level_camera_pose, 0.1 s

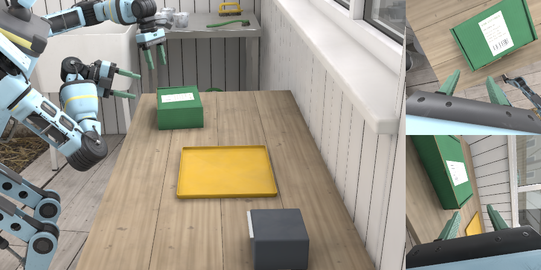R -244 512 1614, 95 31 9, 31 -95 2, 60. L -186 498 1840, 17 98 -11, -57 1 -82, 60. Base. Camera 669, -1 40 92, 100 3 0
R439628654595531509531405502060 L454625710517598489443501418060 B500500500

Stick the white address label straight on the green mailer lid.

done
